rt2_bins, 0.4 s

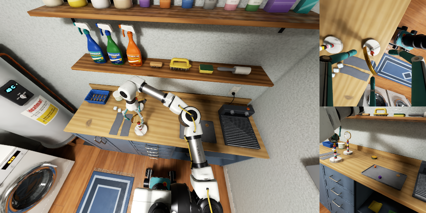R 495 208 258, -1 0 -100, -99 16 1, 108, tips 0 -61 200, 52 30 200, -53 30 199. Camera 108 3 968, 58 4 -82, 7 -100 0

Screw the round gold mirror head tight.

0 113 122 179 128 128 128 98 128 128 128 128 128 128 128 128 128
